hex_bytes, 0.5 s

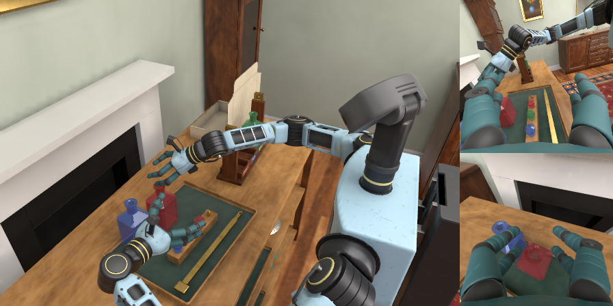R -214 708 885, -83 55 6, 7 0 100, 49, tips 19 -33 131, 19 33 131, -19 33 131, -19 -33 131. L -115 661 652, 52 8 85, 83 21 -52, 112, tips 19 66 131, 19 -66 131, -19 -66 131, -19 66 131. Base. Camera 937, 1 58 82, 100 -2 0

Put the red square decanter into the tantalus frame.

7F47F580F80E8047FA8E08008008008008008008008008008008008007FE7FF7FC800800800000800800800800800800800800800800800800800800800
